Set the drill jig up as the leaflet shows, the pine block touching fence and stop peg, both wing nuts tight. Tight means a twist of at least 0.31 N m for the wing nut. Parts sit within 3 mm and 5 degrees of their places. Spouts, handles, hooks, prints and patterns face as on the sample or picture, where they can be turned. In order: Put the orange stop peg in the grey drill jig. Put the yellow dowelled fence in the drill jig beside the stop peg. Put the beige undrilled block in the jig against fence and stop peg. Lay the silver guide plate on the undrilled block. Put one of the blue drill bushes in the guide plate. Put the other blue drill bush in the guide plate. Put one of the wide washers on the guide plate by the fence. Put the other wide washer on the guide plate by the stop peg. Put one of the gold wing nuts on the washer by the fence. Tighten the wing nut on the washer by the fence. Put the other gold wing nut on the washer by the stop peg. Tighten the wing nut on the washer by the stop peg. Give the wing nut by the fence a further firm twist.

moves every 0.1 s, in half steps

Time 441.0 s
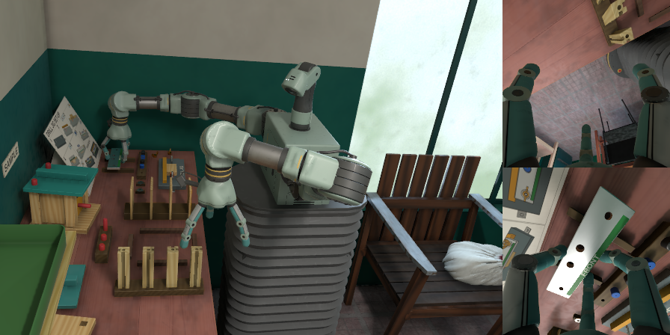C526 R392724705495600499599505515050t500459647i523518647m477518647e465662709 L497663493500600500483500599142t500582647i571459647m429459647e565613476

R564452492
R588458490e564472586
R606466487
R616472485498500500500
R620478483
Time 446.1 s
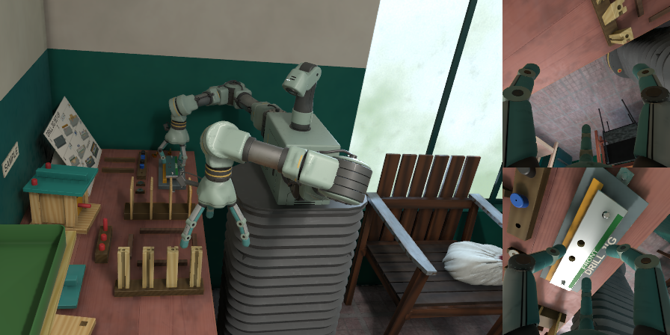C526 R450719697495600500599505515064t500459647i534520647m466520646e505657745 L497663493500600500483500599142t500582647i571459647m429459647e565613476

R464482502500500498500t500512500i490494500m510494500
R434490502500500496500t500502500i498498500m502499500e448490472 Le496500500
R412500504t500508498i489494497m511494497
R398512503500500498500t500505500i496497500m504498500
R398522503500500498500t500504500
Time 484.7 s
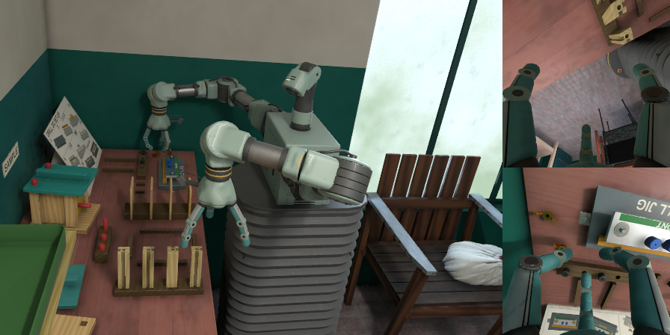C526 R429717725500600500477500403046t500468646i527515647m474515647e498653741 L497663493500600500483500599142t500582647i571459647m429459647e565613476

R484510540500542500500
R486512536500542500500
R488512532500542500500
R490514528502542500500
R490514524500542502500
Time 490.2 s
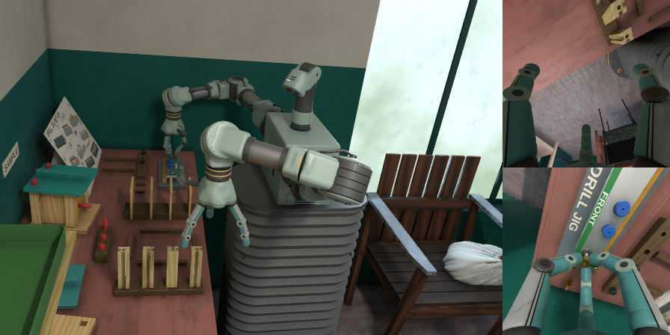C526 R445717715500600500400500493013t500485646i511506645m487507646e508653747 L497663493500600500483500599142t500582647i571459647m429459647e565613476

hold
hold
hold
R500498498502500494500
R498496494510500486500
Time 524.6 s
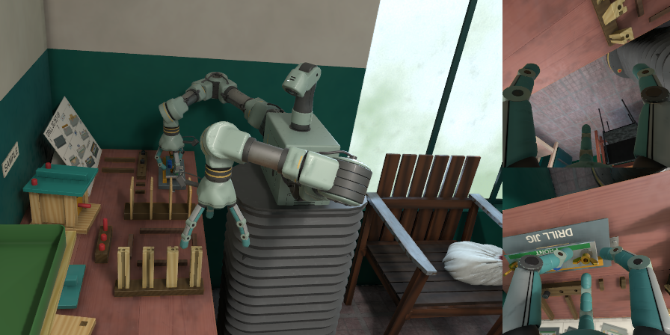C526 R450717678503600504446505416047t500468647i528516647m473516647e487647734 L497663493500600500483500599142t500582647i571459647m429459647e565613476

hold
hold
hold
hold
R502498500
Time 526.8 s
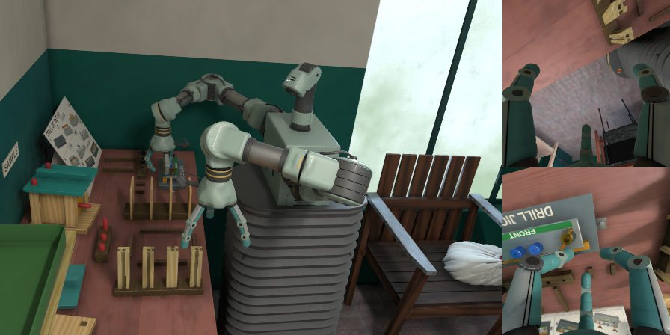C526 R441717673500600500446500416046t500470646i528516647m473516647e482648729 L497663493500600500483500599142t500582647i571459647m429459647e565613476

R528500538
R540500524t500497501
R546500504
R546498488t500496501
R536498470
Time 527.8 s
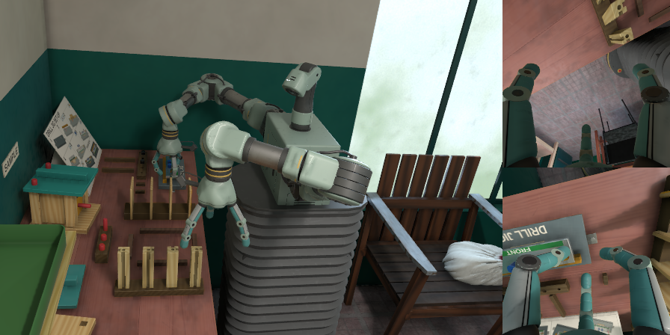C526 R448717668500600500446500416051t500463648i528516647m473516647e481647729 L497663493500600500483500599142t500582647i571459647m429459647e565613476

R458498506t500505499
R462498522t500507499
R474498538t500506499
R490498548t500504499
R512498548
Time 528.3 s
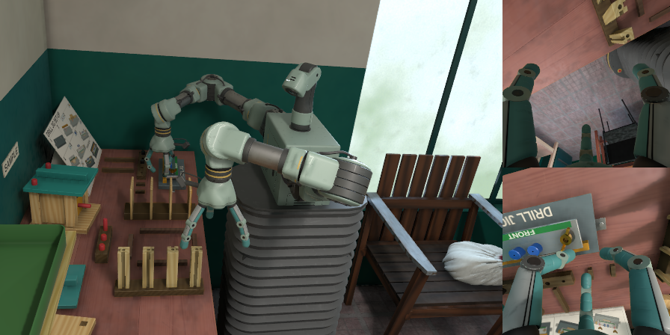C526 R441717673500600500446500416044t500473645i528516647m473516647e482648729 L497663493500600500483500599142t500582647i571459647m429459647e565613476

R528498542t500498500
R540500524t500496501
R546500506t500494502
R544500486t500493502
R536498470
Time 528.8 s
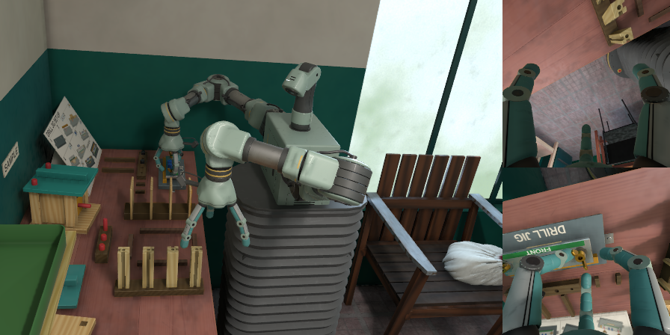C526 R449718676500600500446500416047t500469647i528516647m473516647e488649735 L497663493500600500483500599142t500582647i571459647m429459647e565613476

R520498458t500496501
R504498454
R484498460
R468498470
R458496486t500504499
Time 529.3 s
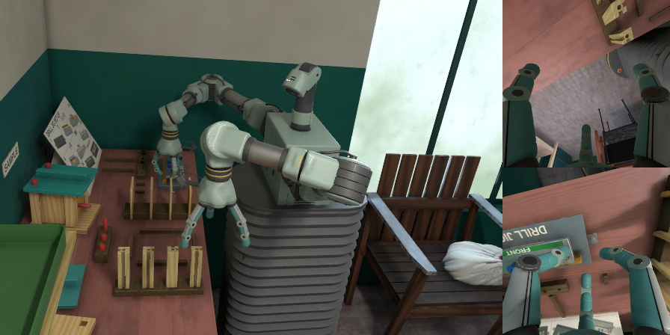C526 R447718667500600500446500416051t500463648i528516647m473516647e481648729 L497663493500600500483500599142t500582647i571459647m429459647e565613476

R456498504
R464498524t500506498
R474498538t500506499
R492498548t500503499
R510498548
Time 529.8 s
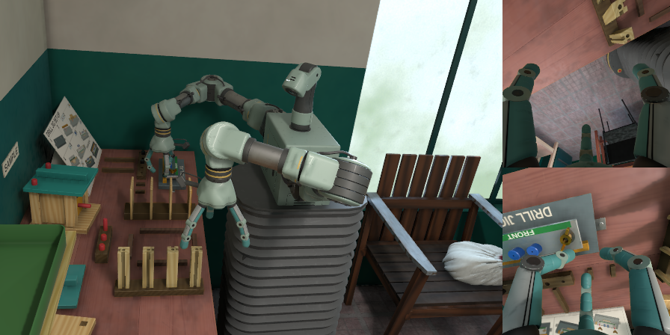C526 R441718673500600500446500416045t500473645i528516647m473516647e482649729 L497663493500600500483500599142t500582647i571459647m429459647e565613476

R528498540
R540500526t500496501
R546500506t500495502
R546500488t500494502
R536498470t500495502
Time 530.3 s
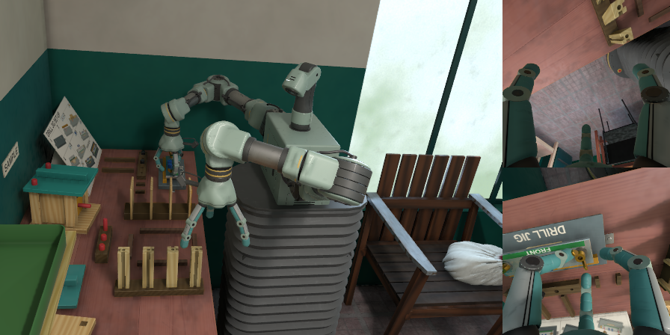C526 R449718677499600500446500416046t500470646i528516647m473516647e488650735 L497663493500600500483500599142t500582647i571459647m429459647e565613476

R522498458t500496501e474486476
R502498454
R484498458
R468496470
R458496486t500503499
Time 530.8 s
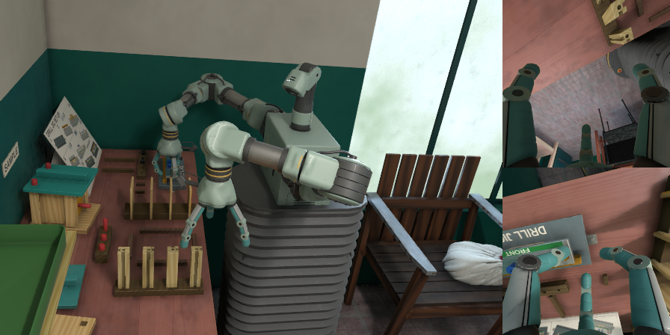C526 R448718668500600500446500416051t500463648i528516647m473516647e481647729 L497663493500600500483500599142t500582647i571459647m429459647e565613476

R456496506t500505499
R462498522t500506499
R474498538t500507499
R490500548
R512500548
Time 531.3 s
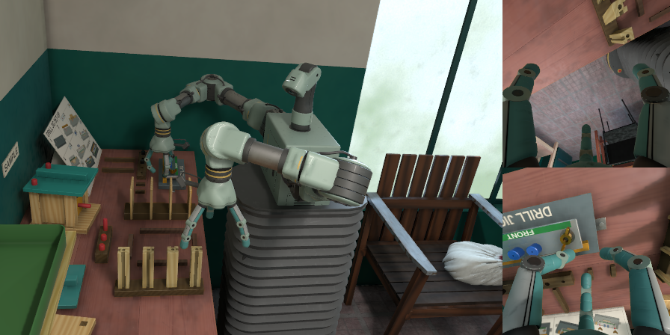C526 R441718672500600500446500416045t500472646i528516647m473516647e482648729 L497663493500600500483500599142t500582647i571459647m429459647e565613476

R528500542t500498500
R542500524
R546500506t500495501
R544498486t500494501
R536498470t500494501
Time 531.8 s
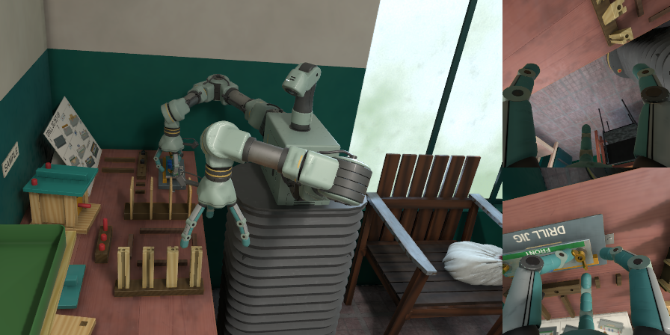C526 R449718676500600500446500416047t500469646i528516647m473516647e488649735 L497663493500600500483500599142t500582647i571459647m429459647e565613476

R520498458t500495501
R504498454
R482496458
R468496468t500502500
R460498488t500504500
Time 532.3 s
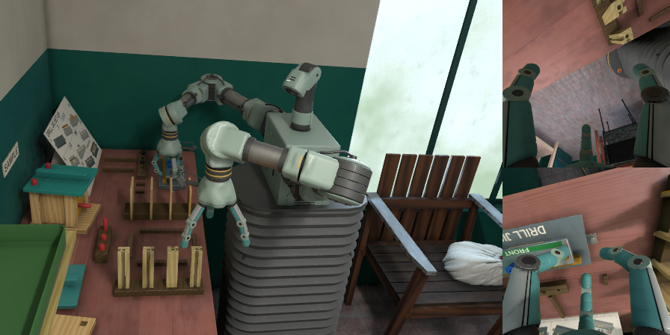C526 R447718667500600500446500416051t500463648i528516647m473516647e481648729 L497663493500600500483500599142t500582647i571459647m429459647e565613476

R458498506t500506499
R468498526t500507499
R478498536t500507499
R490498530t500504499
R496498518
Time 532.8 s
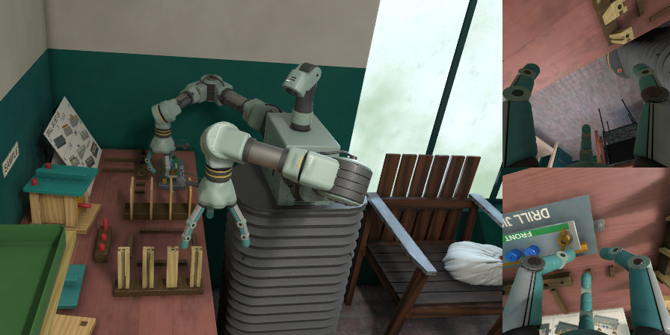C526 R441718671500600500446500416044t500473646i528516647m473516647e481648729 L497663493500600500483500599142t500582647i571459647m429459647e565613476

Rt500498500
hold
Rt500496501
Rt500495501
R502500504t500495501
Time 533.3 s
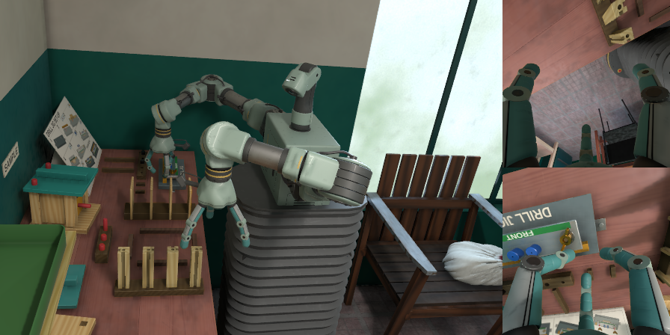C526 R441718672500600500446500416045t500472646i528516647m473516647e481649729 L497663493500600500483500599142t500582647i571459647m429459647e565613476

R502500508t500494501
R504500514
R506500522t500495502
R514500528t500495502
R526498528
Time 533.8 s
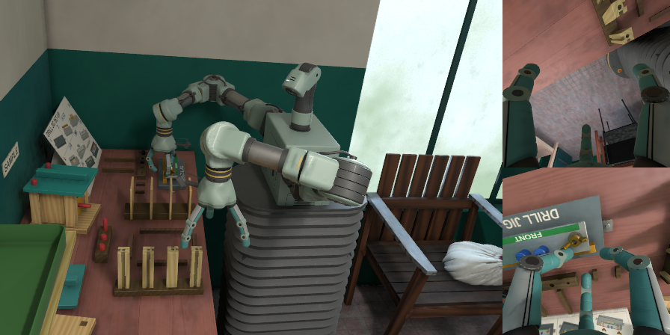C526 R442718675500600500446500416047t500469647i528516647m473516647e484649731 L497663493500600500483500599142t500582647i571459647m429459647e565613476

R536498520
R540498506
R538498490
R534498478
R524498470t500499500
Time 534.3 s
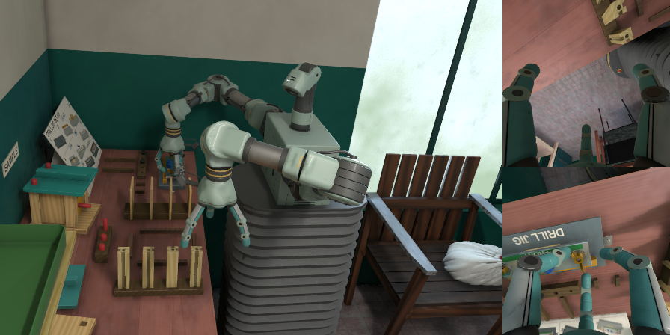C526 R450718675500600500446500416050t500465648i528516647m473516647e488649734 L497663493500600500483500599142t500582647i571459647m429459647e565613476

R512498464t500501499
R496498464t500503499
R484498468
R480498476t500505499
Rt500505498
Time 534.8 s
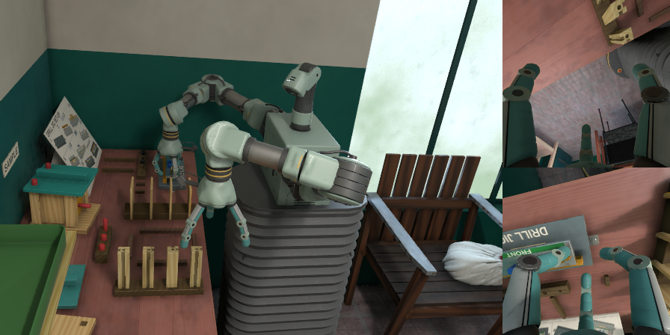C526 R448719668500600500446500416050t500464647i528516647m473516647e482648730 L497663493500600500483500599142t500582647i571459647m429459647e565613476

Rt500506498
Rt500507498
hold
Rt500506499
R498496500
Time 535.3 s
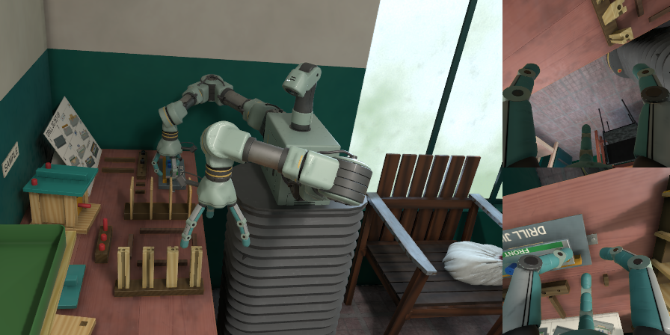C526 R448719668500600500446500416047t500468646i528516647m473516647e481648729 L497663493500600500483500599142t500582647i571459647m429459647e565613476

R492496500t500505499
R488496500
R488498502
R488498502
R488498502t500503499
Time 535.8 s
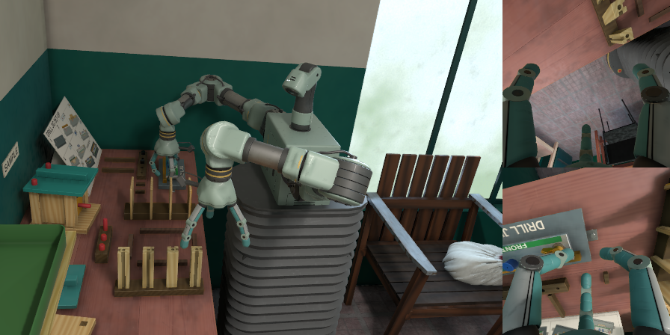C526 R446719668500600500446500416046t500470646i528516647m473516647e481649728 L497663493500600500483500599142t500582647i571459647m429459647e565613476

R486496504
R488496506t500501500
R488498508
R490498510
R492498512t500499500
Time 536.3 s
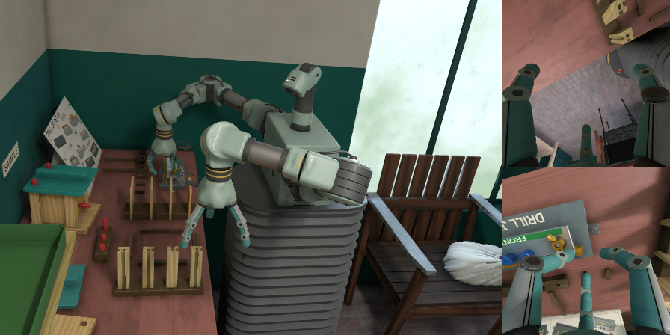C526 R443718669500600500446500416045t500472646i528516647m473516647e480649728 L497663493500600500483500599142t500582647i571459647m429459647e565613476

R494498514
R496498516t500497501
R496498516
R498500516t500496501
R502500516t500496501
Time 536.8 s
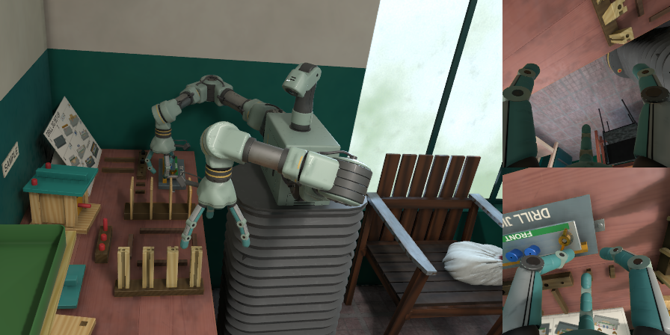C526 R441718671500600500446500416046t500471646i528516647m473516647e481649729 L497663493500600500483500599142t500582647i571459647m429459647e565613476

R504500518
R506500516t500496501
R508500516t500495501
R510500514
R512500514t500494501
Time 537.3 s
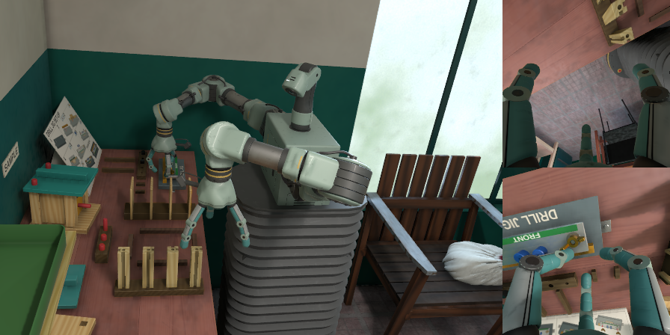C526 R442718675500600500446500416046t500470646i528516647m473516647e483649731 L497663493500600500483500599142t500582647i571459647m429459647e565613476

R514500512
R514500512
R516498510
R516498506t500496501
R518498504
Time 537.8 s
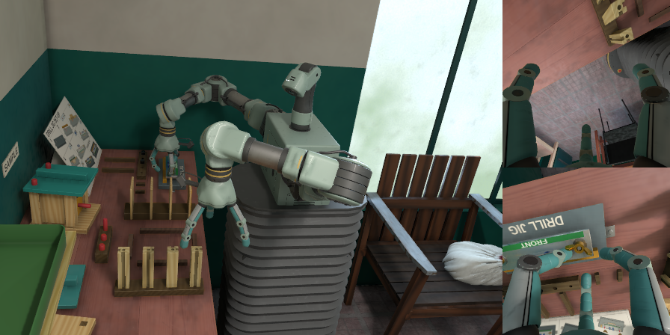C526 R445719676500600500446500416048t500467647i528516647m473516647e486650733 L497663493500600500483500599142t500582647i571459647m429459647e565613476

R516498502t500498501
R516498500
R516498498t500499501
R516498496
R514498494t500500501
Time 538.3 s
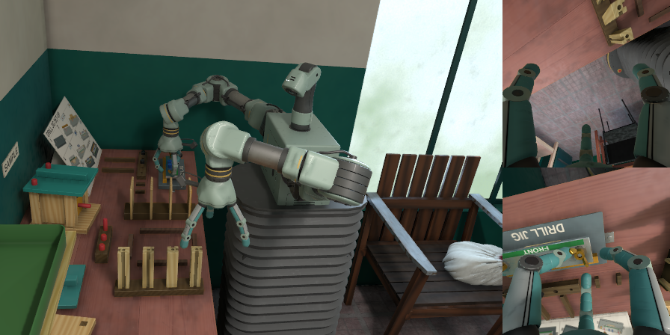C526 R448719676500600500446500416049t500467648i528516647m473516647e487650734 L497663493500600500483500599142t500582647i571459647m429459647e565613476

R514498492t500501500
R512498490
R512498490
R510498488t500500499
R508498486
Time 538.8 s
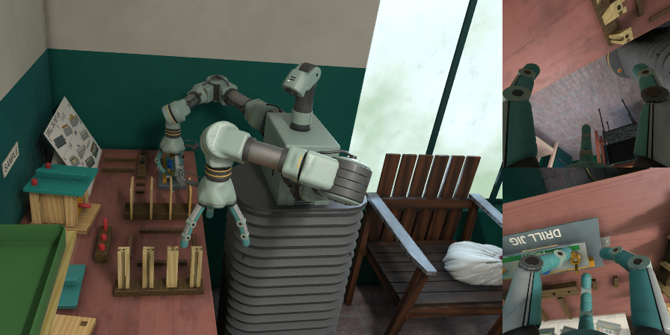C526 R450719674500600500446500416048t500467647i528516647m473516647e487650734 L497663493500600500483500599142t500582647i571459647m429459647e565613476

R506498486t500501499
R504498484t500502499
R502498484
R500496484t500503499
R498496486500502500500t500504499
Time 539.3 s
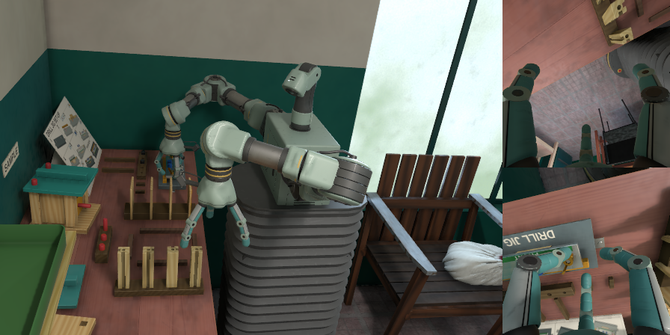C526 R450719671500600500446500416049t500466647i528516647m473516647e485649732 L497663493500600500483500599142t500582647i571459647m429459647e565613476

R496496486
R494498486t500505499
R492496486
R490496488t500506499
R490496488t500507499
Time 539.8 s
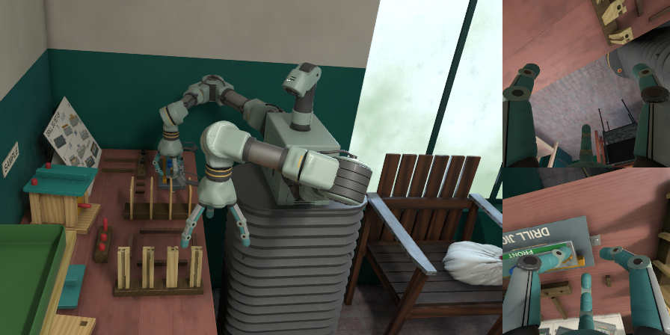C526 R449719669500600500446500416050t500465647i528516647m473516647e482649730 L497663493500600500483500599142t500582647i571459647m429459647e565613476

R488496490t500508498
R486496492t500509498
R484496494
R482496496t500511497
R480496498
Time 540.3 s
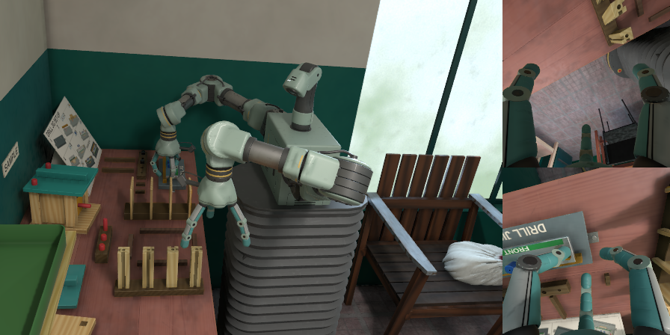C526 R447719668501600500445501416050t500464647i528516647m473516647e481649728 L498663493500600500483500599142t500582647i571459647m429459647e565613476

R502498500500500500500t500512497
Rt500513497
Rt500513497
Rt500508497
hold
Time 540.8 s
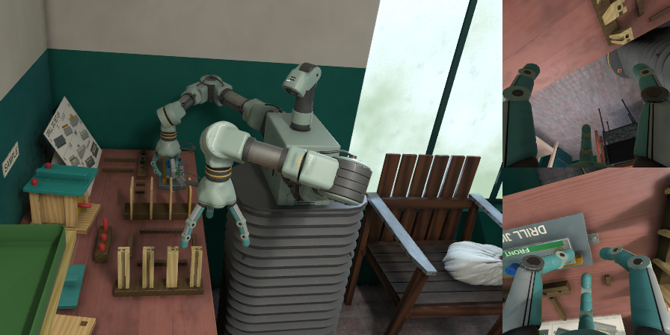C526 R447719668502600501445501417046t500471646i528516647m473516647e481649728 L497663493500600500483500599142t500582647i571459647m429459647e565613476

Rt500506498
R498494498t500507500i494497500m505497500
R504488498500498504500t500504501i490495500m509495500
R508482498498496504500i494496500m506497500
R508474498t500506500i495497500m505497500
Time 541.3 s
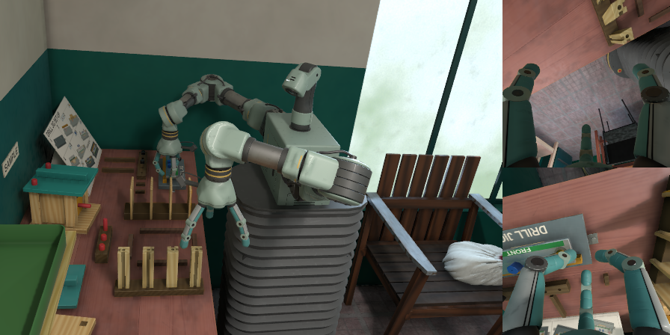C526 R448717668500600500446500416033t500475647i521512647m479512647e482648729 L497663493500600500483500599142t500582647i571459647m429459647e565613476

R506470504500494502500t500504499i497498499m503498499
R504474512500484502500t500506498i493496497m507496497
R502480520500472500500t500509496i489494495m510494495
R500488530500464500500t500501500i500500501m500500501
R498492536500462500500t500501500i499499500m501499500
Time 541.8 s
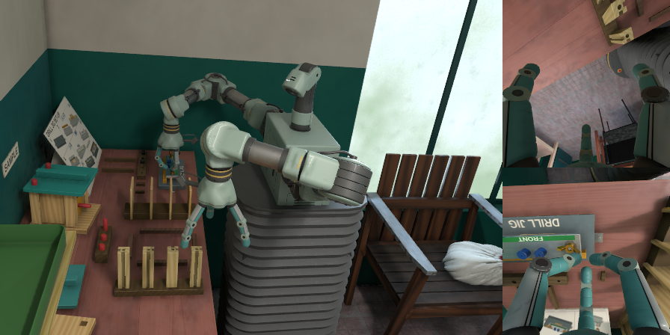C526 R448713672499600500463499407017t500482645i514508645m486508645e485647732 L497663493500600500483500599142t500582647i571459647m429459647e565613476

R496498536500462500500t500496502i505503503m495503503
R498500530500462500500
R498504522502462500500
R500506514502468500500
R502504506500480500500i501501500
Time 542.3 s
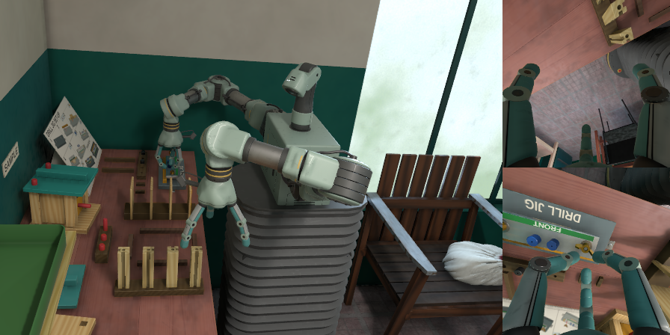C526 R448714678500600500491500400024t500480646i517510647m483510646e488650735 L497663493500600500483500599142t500582647i571459647m429459647e565613476

R502500502
hold
hold
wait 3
R504498498502490500500
R506500498502478500500
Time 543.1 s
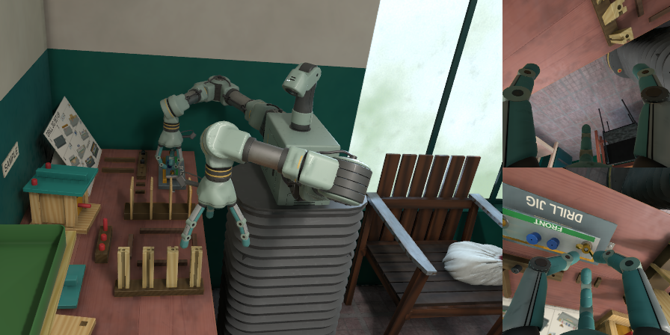C526 R448714677500600500497500400025t500480646i518510647m482510647e488650735 L497663493500600500483500599142t500582647i571459647m429459647e565613476

R504506498500472500500
R502516500500472500500
R502520500500482500500
R504520500
R502512500
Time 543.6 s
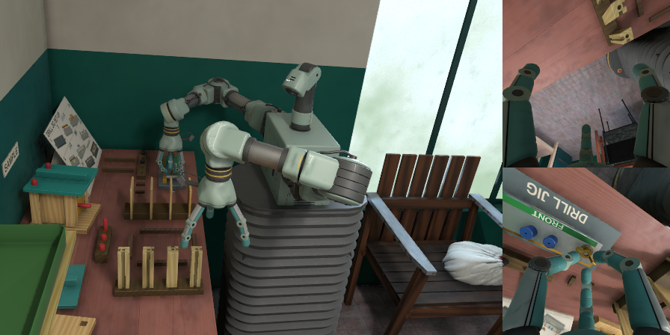C526 R448718677500600500512500401025t500480646i518510647m482510647e488653735 L497663493500600500483500599142t500582647i571459647m429459647e565613476

hold
hold
hold
R502498502500516500500
R500498504500532500500
R500498504500542500500
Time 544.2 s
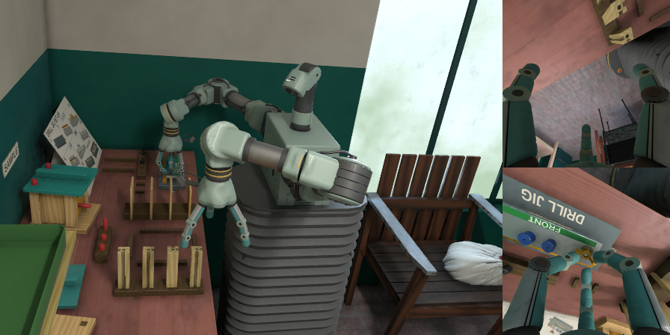C526 R448719678500600500499500400025t500480646i518510647m482510647e488653735 L497663493500600500483500599142t500582647i571459647m429459647e565613476

R500498504500544500500
R500498504500546500500
R500496504500546502500
R502498504500544500500
R504498504500544500500
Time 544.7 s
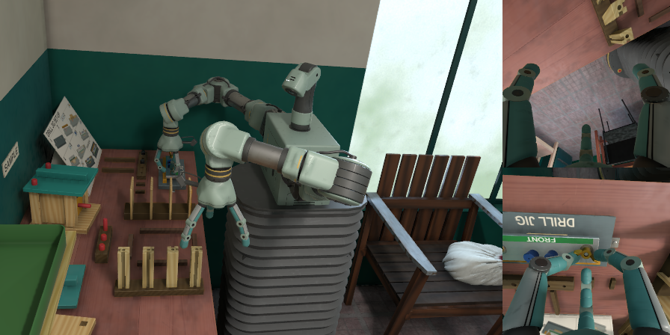C526 R447719678500600501463500407026t500481646i521510647m482510647e488652735 L497663493500600500483500599142t500582647i571459647m429459647e565613476

R504498504498544500500t500499501i496500499
R504498504498546500500t500498501
R504498504500546500500i495501499
R504498504500546500500i494501499
R504498504500544500500t500497501
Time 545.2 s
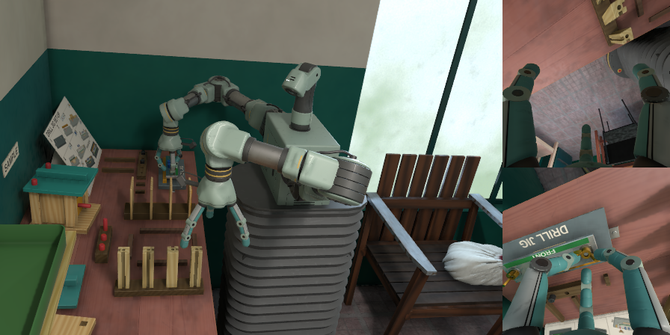C526 R447719679500600500435500424026t500481646i522510647m482510647e489651735 L497663493500600500483500599142t500582647i571459647m429459647e565613476

R506498504500546500500i492501498
R506498502500546500500t500496502
R506498502500544500500i490502497
R506498500500536500500i489502497
R506500500500526500500t500495501
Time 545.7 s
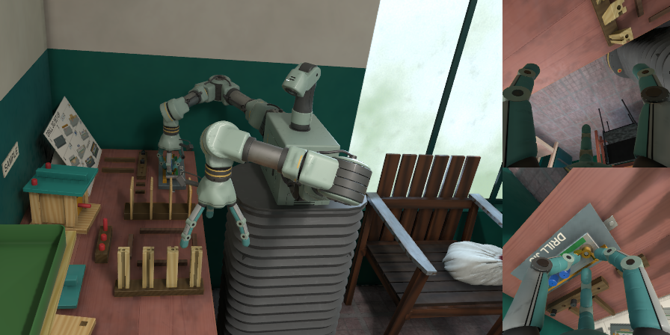C526 R447719681500600501413500451027t500481647i522510648m482510647e490650736 L497663493500600500483500599142t500582647i571459647m429459647e565613476

R506500498500518500500i487502496
R506500498500516500500
R506498498500516500500t500494502i486502496
R506498498498518500500i485503496
R506498498498518500500
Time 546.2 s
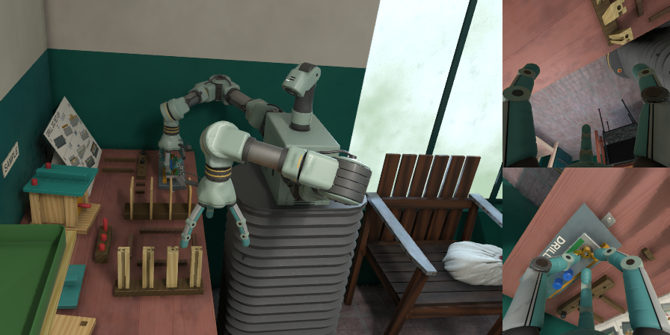C526 R448719681500600500408500461026t500481646i522510647m482510647e490650736 L497663493500600500483500599142t500582647i571459647m429459647e565613476

R506498498500518502500t500493502i484503495
R506498498500518502500i483503495
R506498498500518500500
R506498498500516500500i482503494
R506498498500516500500t500492502i482503494
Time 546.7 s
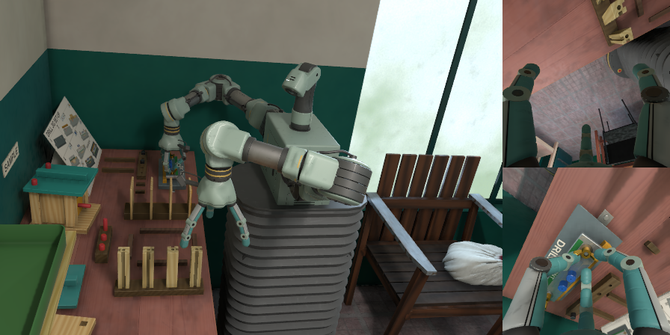C526 R448719681500600500404500474026t500481646i521510647m482510647e490649736 L497663493500600500483500599142t500582647i571459647m429459647e565613476

R506498498500518500500i481503494
R506498498500518500500t500492503i480503494
R506498498500518500500i480503493
R506498498500518500500t500491503i479503493
R506500498500518500500e498492498
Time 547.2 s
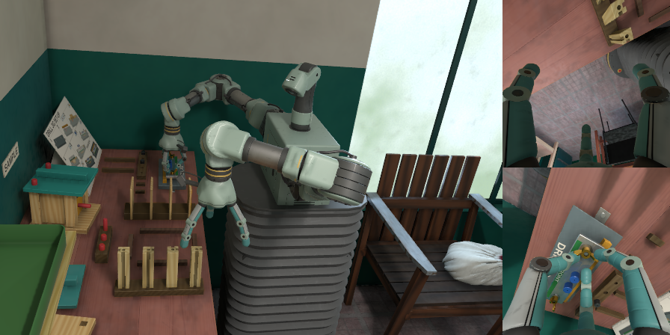C526 R448719681500600500401500486026t500481646i521510647m482510647e490649736 L497663493500600500483500599142t500582647i571459647m429459647e565613476

R506500498500518500500i478503492
R506498498500518500500
R506498498500518500500t500490503i477503492
R502498500500496500500i477503491
Ri476503491
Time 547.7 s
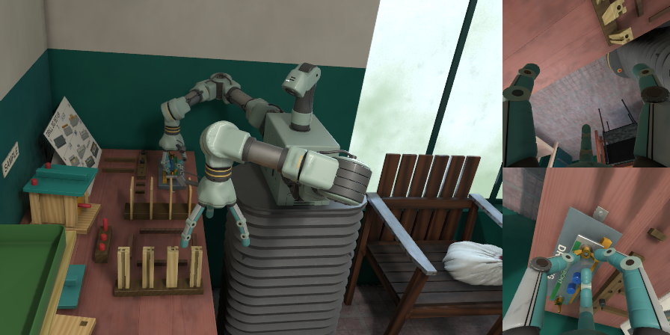C526 R448719681500600500400500490026t500480647i520510647m482510647e491648736 L497663493500600500483500599142t500582647i571459647m429459647e565613476

Rt500490503i476503491
hold
Ri476502490
R502498500500498502500
R502498498500484502500t500492502
R502498496500470500500i476502490
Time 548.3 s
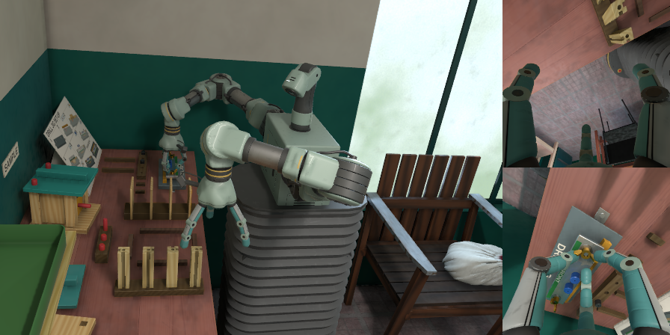C526 R448719681500600500401500484027t500478647i518511647m482510647e490648736 L497663493500600500483500599142t500582647i571459647m429459647e565613476

R502496498500462500500
R498490500500460500500t500497500
R498484500500462502500t500498500
R496476500500468502500t500501500i482500491
R498472502500478502500t500505499i485499492
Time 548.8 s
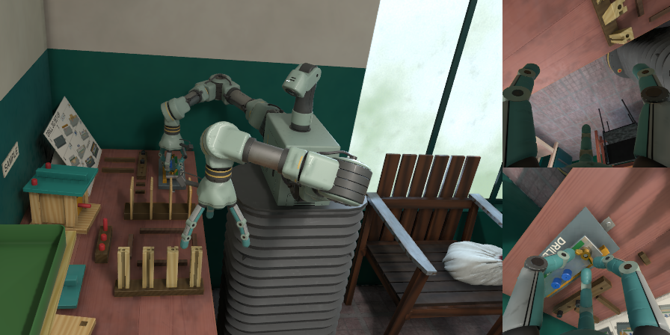C526 R448717680500600500411500454028t500472648i508515644m482510647e490649736 L497663493500600500483500599142t500582647i571459647m429459647e565613476

R498470508500496502500t500506499i489498494
R500472514500516500500t500505498i504495501
R500476522500532500500t500503499i516497507
R500480534500538500500i518498507
R500486546500540500500t500501500i513499505
